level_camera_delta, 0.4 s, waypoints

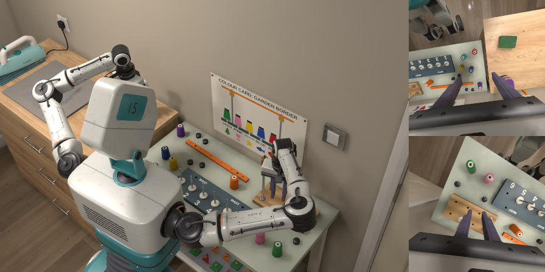R 194 1412 1090, -1 100 0, -93 -1 37, 30. L -337 1229 1417, 6 100 6, -75 0 67, 90. Base. Camera 1554, -4 70 71, 100 6 0

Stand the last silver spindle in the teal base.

R585515552500500499500 L500500500
